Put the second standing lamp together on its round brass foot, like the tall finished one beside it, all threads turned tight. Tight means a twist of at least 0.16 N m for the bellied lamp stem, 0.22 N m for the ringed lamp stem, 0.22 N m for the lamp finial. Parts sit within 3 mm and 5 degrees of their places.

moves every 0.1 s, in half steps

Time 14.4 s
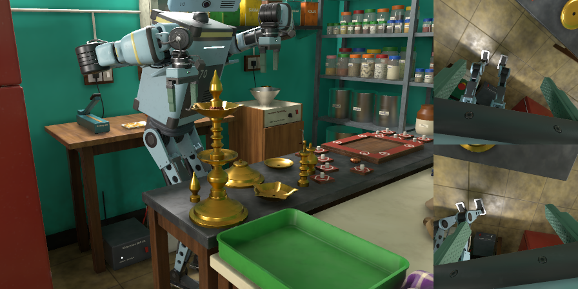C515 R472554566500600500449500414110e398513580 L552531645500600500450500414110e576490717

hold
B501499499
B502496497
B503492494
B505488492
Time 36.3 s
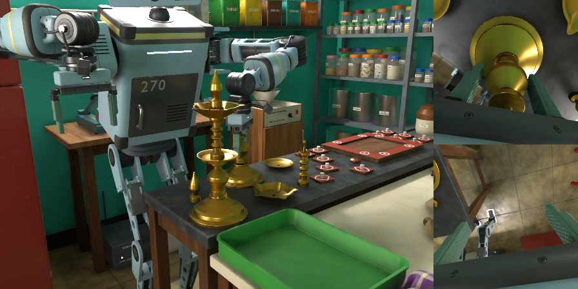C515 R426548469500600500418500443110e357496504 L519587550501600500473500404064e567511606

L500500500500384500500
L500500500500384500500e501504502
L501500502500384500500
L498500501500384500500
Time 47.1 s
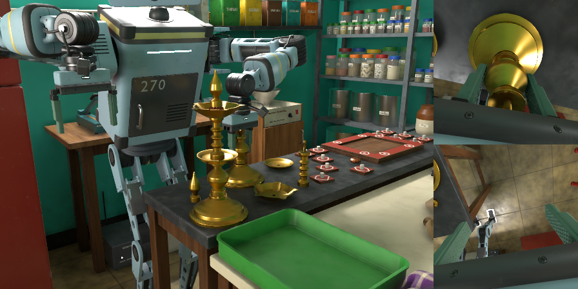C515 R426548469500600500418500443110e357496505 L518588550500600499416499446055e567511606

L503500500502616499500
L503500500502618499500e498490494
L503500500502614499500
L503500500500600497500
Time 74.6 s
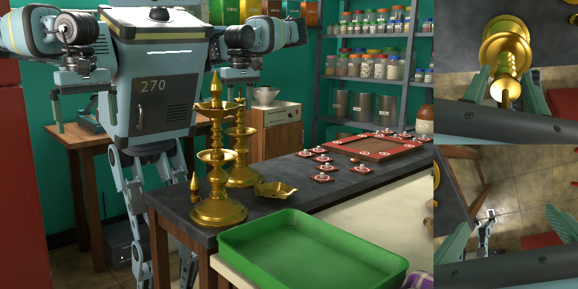C515 R426548469500600500418500443110e357496504 L518553550500600500409500458044e567496609

L498500501500384500500
L498500501500384500500
L500502500500382500500e498488501
L502500499500384500500
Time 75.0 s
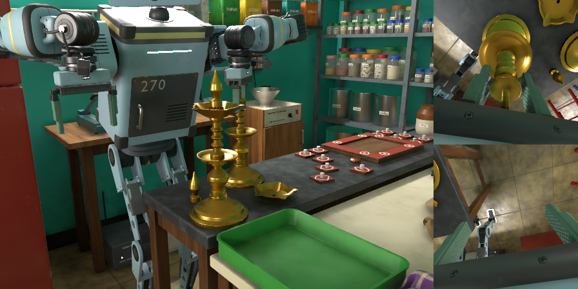C515 R426548469500600500418500443110e357496504 L518553550500600500475500403044e567492609

L500498500500384500500e494484499
L500498500500382500500
L500500500500382500500e493478500
L500502500502384499500
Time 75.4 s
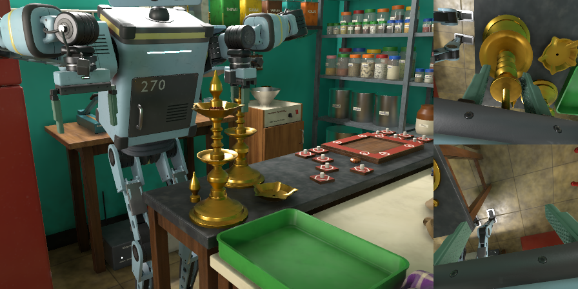C515 R426548469500600500418500443110e357496504 L518553550500600500559500419044e566489609

L500498500500384500500
L500500500500384500500
L500500500500382500500e495480504
L500500500502384499500
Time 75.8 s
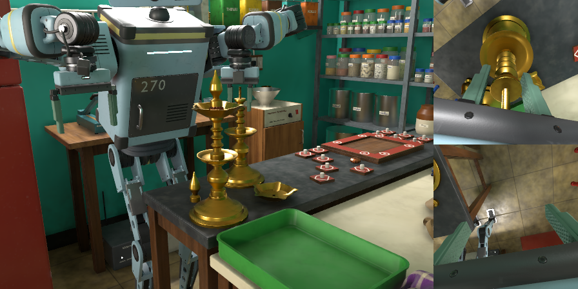C515 R426548469500600500418500443110e357496504 L518553550499600500600501494044e565485610

L500498500502384499500
L500500500500382497500e493476500
L501500502499384498500
L501500502500384500500e488470504
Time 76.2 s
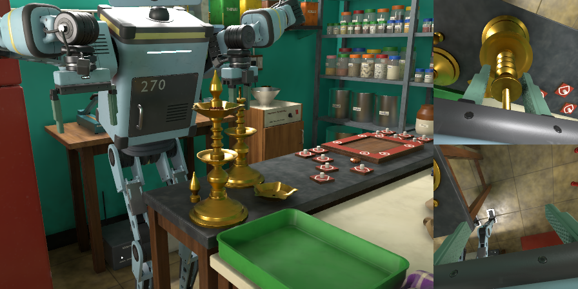C515 R426548469500600500418500443110e357495505 L518553550500600500568500573044e563480610

L501502502500384500500
L500500500502382499500
L500502500502386499500
L502498499500400500500
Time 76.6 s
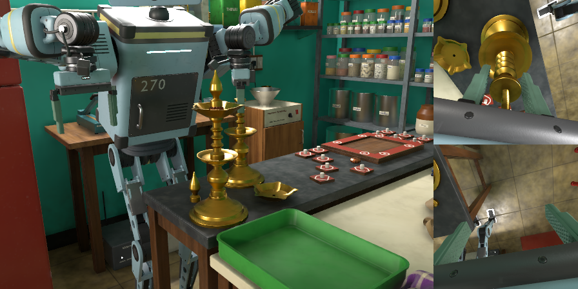C515 R426548469500600500418500443110e357495505 L518553550500600500487500599044e560475610

L500498500500418500500
L498500501500452500500
hold
L500500500
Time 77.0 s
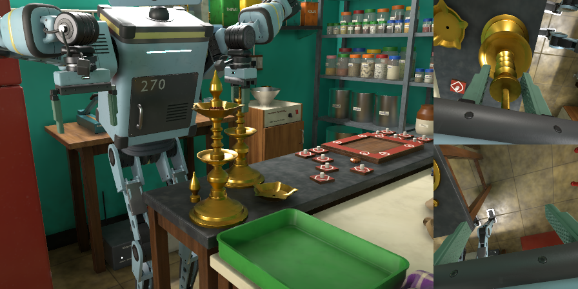C515 R426548469500600500418500443110e357495505 L518553550499600500450500587044e559472610

hold
L500500500500502500460
L500500500500506500460
L502500499500520500462e496498498
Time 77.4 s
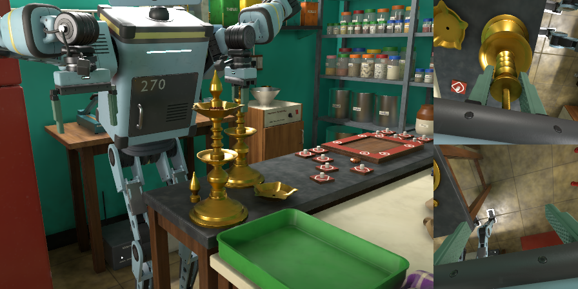C515 R426548469500600500418500443110e357495505 L518553550499600500452500588035e559473610

L500500500500558500500
L500500500500596500500
L500500500500614500500
L500500500498618501500
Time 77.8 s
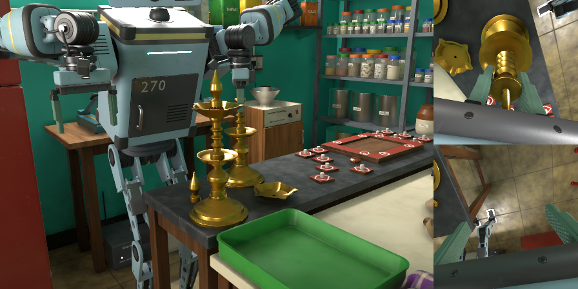C515 R426548469500600500418500443110e357496504 L518553550500600500512500599035e561476610

L500500500500618503500e513524501
L500500500501616502500
L500500500498616501500
L500500500498618501500
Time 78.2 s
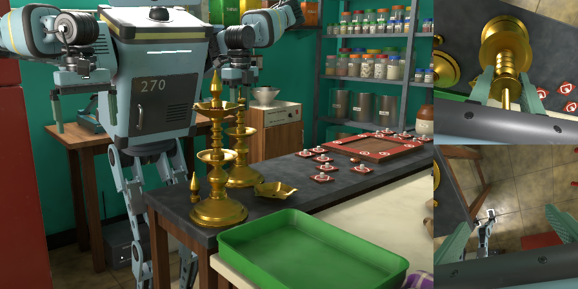C515 R426548469500600500418500443110e357496505 L518553550500600500584500554035e563482610

L500500500500618503500e508518501
L500500500500616503500
L500500500500616503500
L500500500500616503500
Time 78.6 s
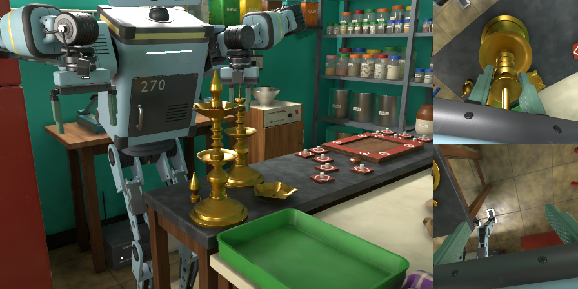C515 R426548469500600500418500443110e357496504 L518553550501600500595499469035e565486609

L500500500500618503500e507516503
L501500502501616502500
L501500502501616502500
L501500502502616503500
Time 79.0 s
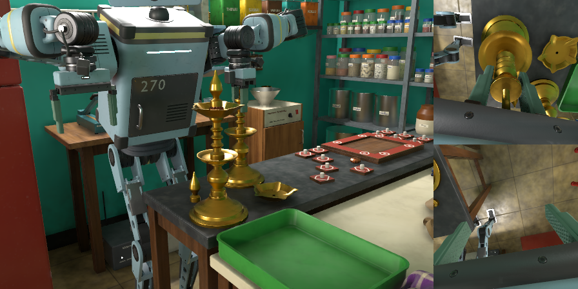C515 R426548469500600500418500443110e357496505 L518553550501600499546499411035e566490609

L501500502502618503500e506516501
L503500500501618502500
L502500499503616500500
L502500499502616499500e500508497
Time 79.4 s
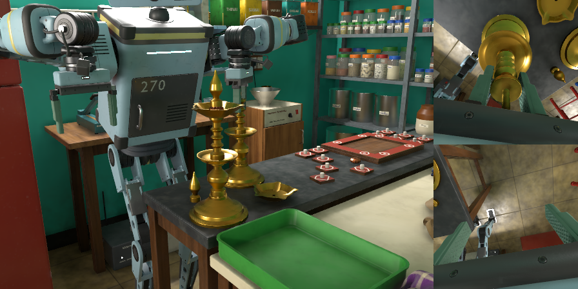C515 R426548469500600500418500443110e357496504 L518553550500600499451499413035e567494609

L502500499500616500500
L502500499502618499500
L502500499500618500500
L502500499500614500500e500508497
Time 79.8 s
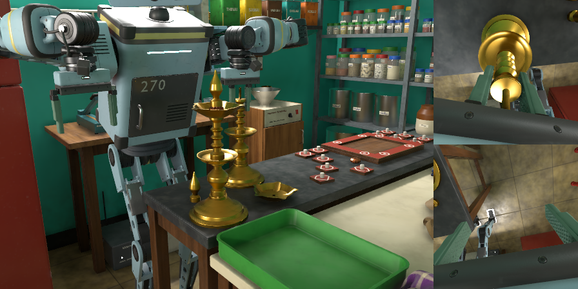C515 R426548469500600500418500443110e357496504 L518553550499600500402499482035e568497609

L502500499500602500500
L502498499500582500500
L500498497500548500500
hold
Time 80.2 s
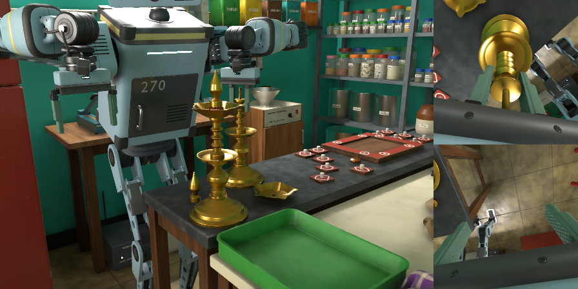C515 R426548469500600500418500443110e357496504 L518553550499600500409499541035e568499609

hold
hold
L500498497500492500510
L500498497500480500500
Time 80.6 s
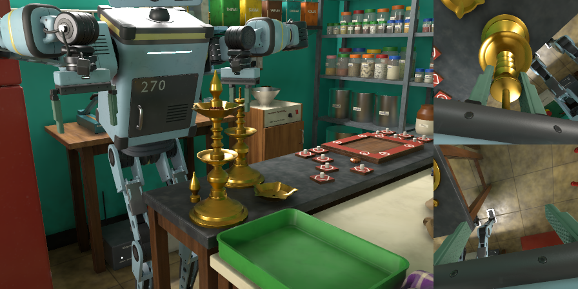C515 R426548469500600500418500443110e357496504 L518553550499600500408499540035e568499609

L500498497500442500500
L500498497500402500500e496482501
L502500499502384499500
L500500500502382499500
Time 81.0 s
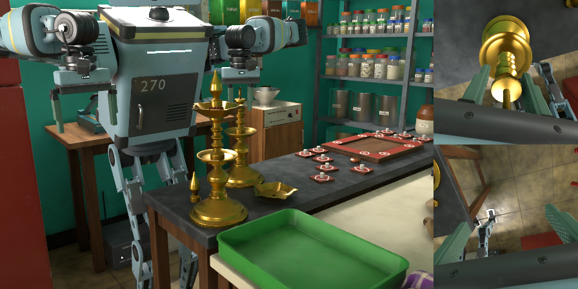C515 R426547469500600500418500443110e357495505 L518553550500600500402500480045e567496609

L498502501500382500500
L500498500500384500500e498486501
L500500500500384500500
L498500501500384500500e496482501
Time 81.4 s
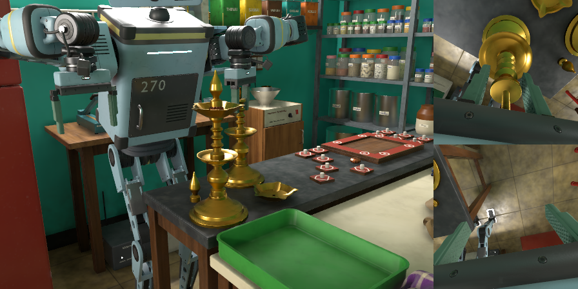C515 R426548469500600500418500443110e357496504 L518553550500600500453500412045e567494609

L500498500500382500500
L500500500502384499500
L500502500502384499500e493482497
L500500500500384500500
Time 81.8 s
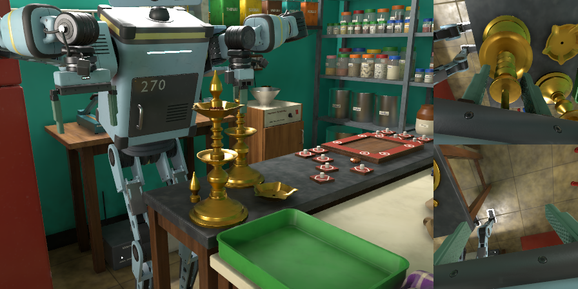C515 R426548469500600500418500443110e357496504 L518553550500600501538501408045e566490609

L500500500500384500500
L500500500499384498500
L500500500499382498500e492480499
L500500500500382500500
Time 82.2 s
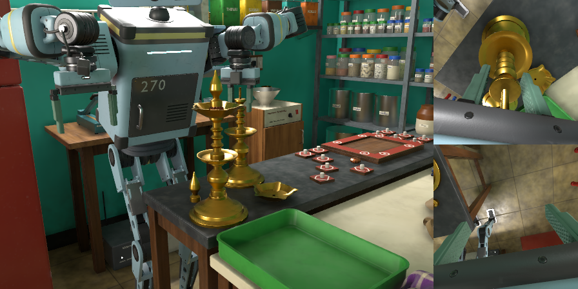C515 R426548469500600500418500443110e357496505 L518553550500600500596500471045e565487609

L500498500500384500500e492474503
L501500502502384499500
L500500500502384499500
L500500500500384500500
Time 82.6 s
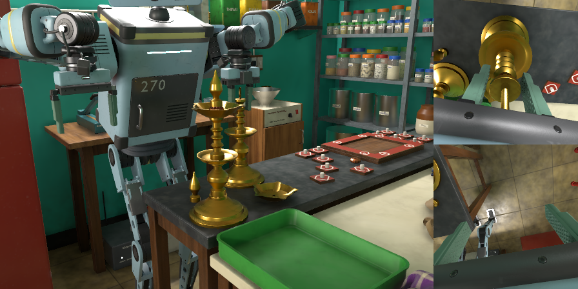C515 R426548469500600500418500443110e357496504 L518553550500600500583500555045e563482610

L500500500500384500500e488476501
L500500500502384499500
L500500500502384499500
L500498500499386498500
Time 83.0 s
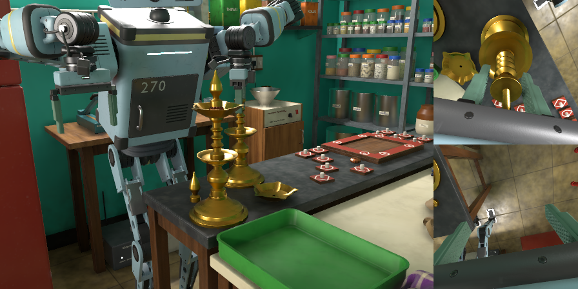C515 R426548469500600500418500443110e357496504 L518553549500600500510500599045e561477610

L501500502500400500500
L500500500500418500500e487478499
L500500500500452500500
L500500500500484500500
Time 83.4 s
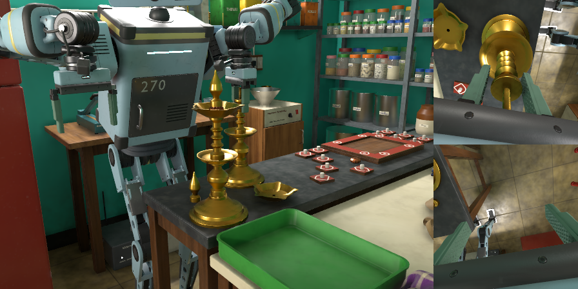C515 R426547469500600500418500443110e357496505 L518553550500600500453500588045e559473610

hold
hold
L500500500500508500460
L500500500500520500460
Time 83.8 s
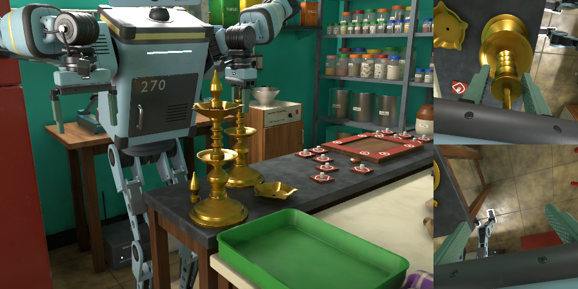C515 R426548469500600500418500443110e357496504 L518553550499600500454500589043e559473610

L499500498500558500460
L499500498500596500490
L499500498500614500490
L498500501500618500490e512524499
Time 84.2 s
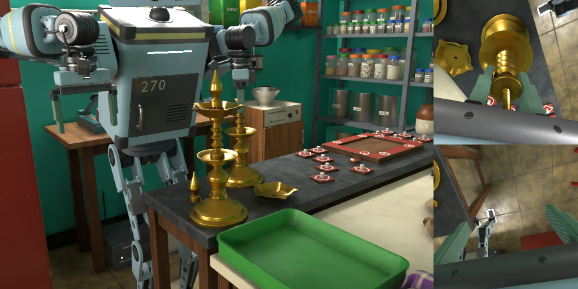C515 R426548469500600500418500443110e357496504 L518553550500600500514500599035e561478610

L498500501500618503500
L498500501500618503500e510520500
L498500501498618501500
L498500501498618501500
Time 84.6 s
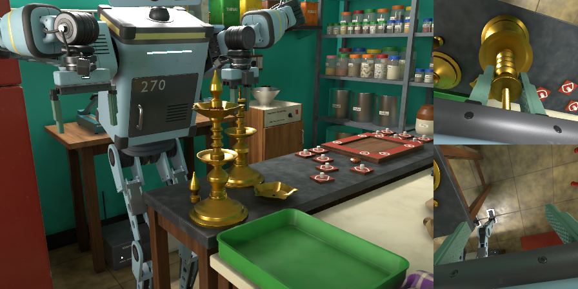C515 R426548469500600500418500443110e357496505 L518553549500600500586500552035e563482609

L498500501498616501500
L500500503500616503500e510520503
L500498503500618503500
L500498503500618503500
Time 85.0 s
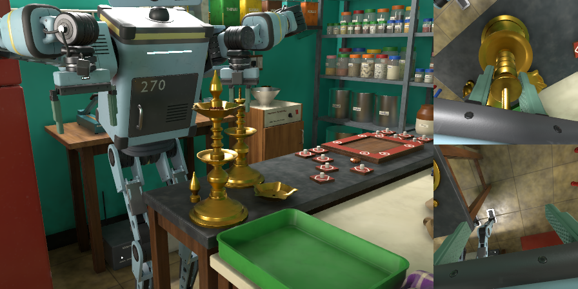C515 R426548469500600500418500443110e357496504 L518553549501600500594499467035e565487609

L501498502500616503500e507516503
L501498502500618503500
L501498502501616502500
L501498502501618502500e504518499
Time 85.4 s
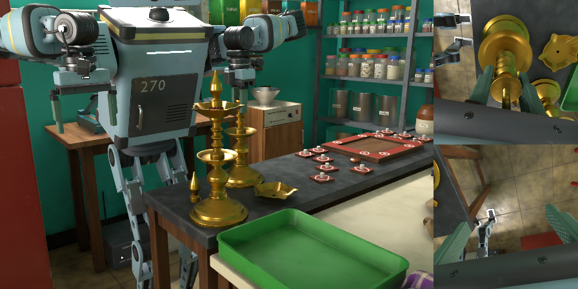C515 R426548469500600500418500443110e357496504 L518554550501600499535499406035e566491609

L503498500501618502500
L503498500501616502500e503512500
L503498500503616500500
L503498500503616500500
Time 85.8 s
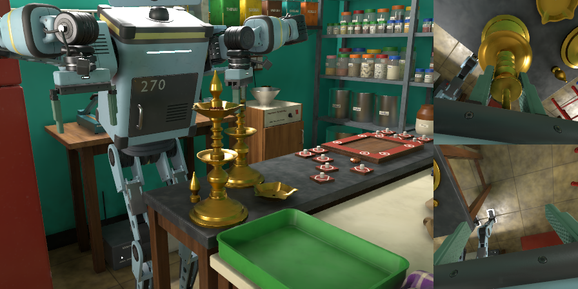C515 R426548469500600500418500443110e357495505 L518554550500600499449499414035e567494609

L502498499503616500500e500508497
L503498498502618499500
L503498498500616500500
L502498496500614500500
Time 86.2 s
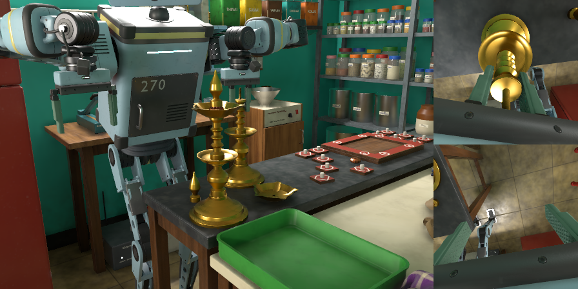C515 R426548469500600500418500443110e357496505 L518554550499600500401499485035e568497609

L500498497500600500500e499506496
L500498497500582500500
L500498497500548500500
L499498496500516500500
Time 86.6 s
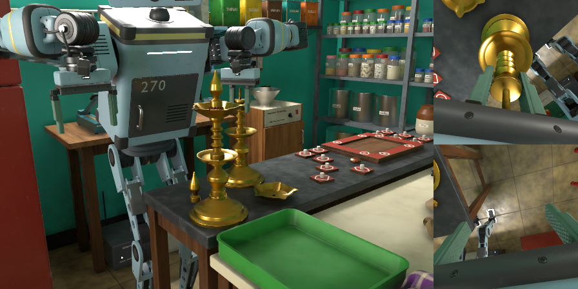C515 R426548469500600500418500443110e357496504 L518554550500600500409500543035e568499609

hold
hold
L500500500500500500500
hold
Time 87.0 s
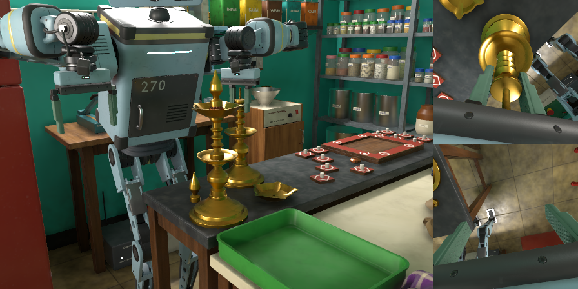C515 R426548469500600500418500443110e357496504 L518554550500600500410500544035e568499609

hold
hold
L499500498500492500510
L499498496500478500500
L500498497500442500500
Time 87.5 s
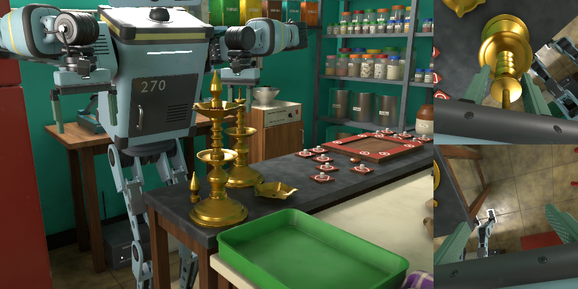C515 R426548469500600500418500443110e357496504 L518554550499600500407500537045e568499609

L500500500500404500500
L498500501500386500500e498486501
L500500500502384499500
L500500500502384499500
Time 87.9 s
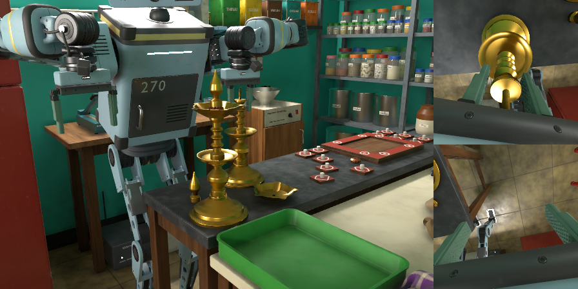C515 R426548469500600500418500443110e357496504 L518554550500600500408500460045e567497609

L500500500500384500500e497484502
L500500500500382500500
L500500500500382500500
L500502500500382500500
